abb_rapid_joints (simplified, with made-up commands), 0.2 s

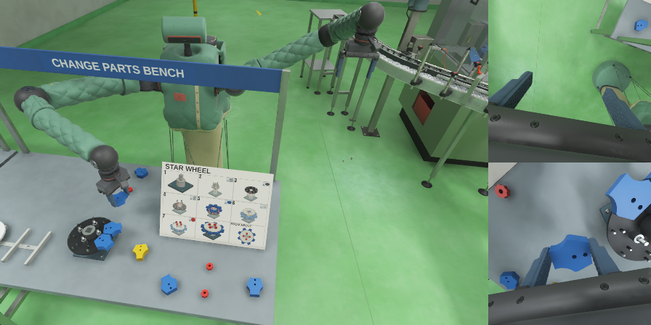R joints 102 40 -101 101 -82 85 -7, 790 -145 126, -1 0 -100, 92 -40 -1, 57. L joints 35 119 -11 98 119 -112 2, 419 738 514, 0 0 -100, 0 -100 0, 110. Torso joints 583. Base. Camera 1503 354 970, -75 -2 -66, -5 100 3
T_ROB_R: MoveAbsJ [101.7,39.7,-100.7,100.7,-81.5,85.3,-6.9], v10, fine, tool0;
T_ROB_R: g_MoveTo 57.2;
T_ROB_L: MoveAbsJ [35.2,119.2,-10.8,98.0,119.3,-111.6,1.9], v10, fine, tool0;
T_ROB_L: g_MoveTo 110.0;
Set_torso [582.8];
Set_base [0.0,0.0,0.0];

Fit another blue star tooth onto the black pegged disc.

T_ROB_R: MoveAbsJ [102.0,38.6,-100.7,94.3,-81.0,85.9,-9.1], v300, fine, tool0;
T_ROB_R: g_MoveTo 47.5;
T_ROB_L: MoveAbsJ [35.3,119.2,-10.8,98.1,119.3,-111.6,1.9], v10, fine, tool0;
